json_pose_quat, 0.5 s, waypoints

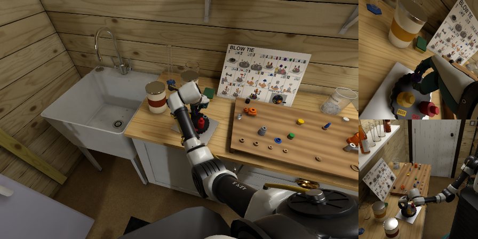R 571 -316 971, 0 0 -100, 60 -80 0, 22, tips 15 28 124, 23 66 125, 6 64 125, -10 42 56, -22 42 51. Base. Head -21 48. Camera 66 -31 1548, 62 -24 -75, -36 -93 0
{"arm": {"position": [0.571, -0.316, 0.971], "rotation": [0.002, -0.949, -0.316, -0.001], "gripper": 0.022, "thumb": [0.015, 0.028, 0.124], "index": [0.023, 0.066, 0.125], "middle": [0.006, 0.064, 0.125], "ring": [-0.010, 0.042, 0.056], "little": [-0.022, 0.042, 0.051]}, "base": [0.000, 0.000, 0.000], "head": [-0.367, 0.839]}

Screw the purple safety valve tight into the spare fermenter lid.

{"arm": {"position": [0.572, -0.317, 0.972], "rotation": [0.001, -0.805, -0.593, 0.002], "gripper": 0.032, "thumb": [0.014, 0.023, 0.124], "index": [0.024, 0.071, 0.125], "middle": [0.006, 0.070, 0.125], "ring": [-0.010, 0.041, 0.057], "little": [-0.021, 0.041, 0.052]}}
